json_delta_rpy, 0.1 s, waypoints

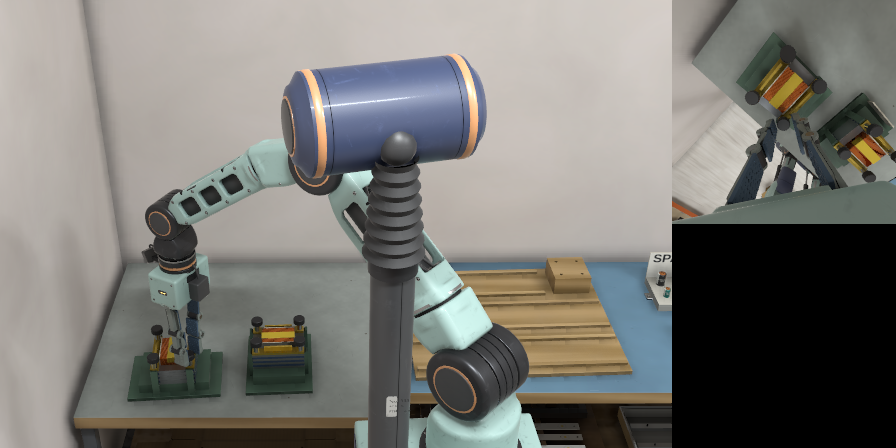R 385 445 99, 0 -1 -100, 85 -53 0, 29. Base. Camera -963 244 1170, 85 -4 -52, -6 -100 -1

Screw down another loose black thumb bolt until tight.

{"arm": {"position": {"x": -1.0, "y": 0.1, "z": 0.1}, "rotation": {"roll": 0.5, "pitch": 0.0, "yaw": 27.0}}, "base": {"forward": 0.3, "left": 0.6, "turn_left": 0.0}}
